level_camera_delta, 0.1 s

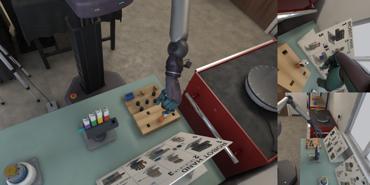R 167 688 375, -48 84 -27, 48 -1 -88, 18, tips 15 23 124, 15 71 125, 6 43 74, -10 40 66, -22 39 59. Base. Camera 839, 9 84 54, 99 -11 0

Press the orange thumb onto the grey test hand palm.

R534527509498500506499t500501500i500500500m500500500r500500500l500500500
